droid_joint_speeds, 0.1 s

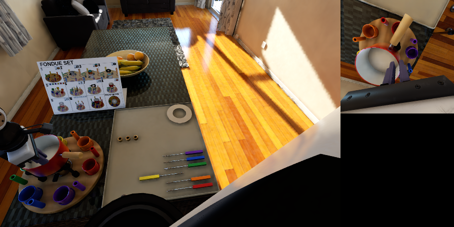R joints -86 90 84 113 89 93 53, 647 223 944, 4 0 -100, -99 -17 -4, 12. Torso joints 651. Base. Camera 237 -39 1439, 57 -33 -76, -50 -87 0

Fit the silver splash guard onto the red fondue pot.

[0.44, 0.12, -0.07, 0.11, -0.16, 0.05, -0.76, 0.89, 0.000, 0.000, 0.000, 0.00]
